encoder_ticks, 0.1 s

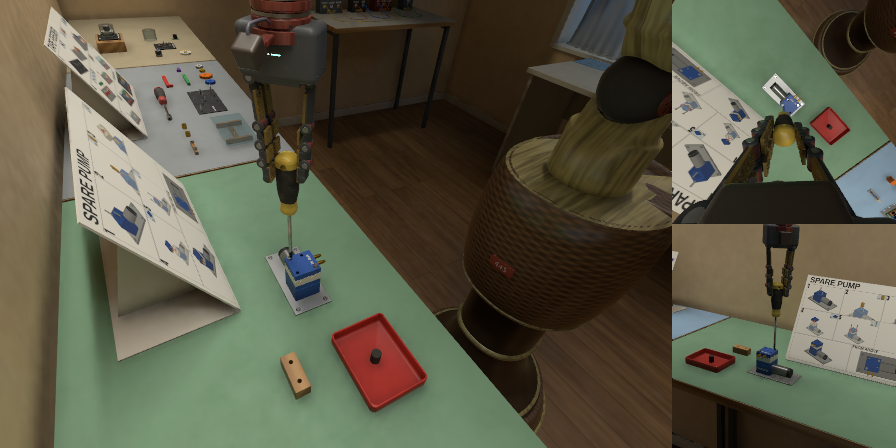R joints 14 18 23 76 2 63 121, 651 -150 265, 0 2 -100, -70 71 1, 31. Torso joints 257. Camera 835 240 533, -44 -62 -66, -85 53 6
2211,2250,2306,2915,2066,2767,3421,31,257

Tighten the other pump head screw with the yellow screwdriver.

2209,2255,2304,2909,2062,2778,3060,1,257
